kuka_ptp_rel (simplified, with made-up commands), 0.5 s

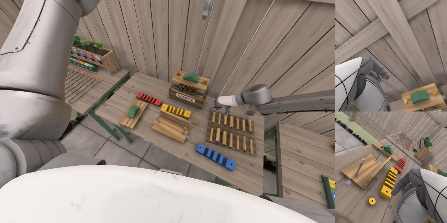R joints 83 65 -126 102 -4 16 71, 556 -212 188, 1 3 -100, 21 98 3, 50, tips 11 5 134, 16 95 135, 7 47 81, -11 44 71. L joints 104 37 -61 99 74 -98 80, 653 -27 646, 0 0 -100, -100 2 0, 71, tips 9 8 134, 16 -111 135, 6 -47 80, -11 -43 71. Torso joints 903. Base. Camera 127 11 769, 54 11 -83, 19 -98 0

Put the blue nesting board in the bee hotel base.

R: PTP_REL {A1 -4.32, A2 -1.86, A3 2.12, A4 -5.42, A5 0.99, A6 2.61, A7 -3.04}
R: GRIP(38.6)
R: SET_thumb({thumb_x 0.8, thumb_y 6.1, thumb_z 0.0})
R: SET_index({index_x 0.0, index_y -7.6, index_z 0.0})
L: PTP_REL {A1 -6.83, A2 -3.83, A3 -5.39, A4 15.54, A5 -7.78, A6 0.90, A7 14.48}
L: GRIP(62.3)
L: SET_thumb({thumb_x 0.4, thumb_y -9.7, thumb_z 1.1})
L: SET_index({index_x 0.6, index_y 9.2, index_z 1.8})
L: SET_middle({middle_x 0.0, middle_y 0.0, middle_z -1.0})
L: SET_ring({ring_x 0.1, ring_y 0.3, ring_z -1.4})
SET_torso({t1 1.1})
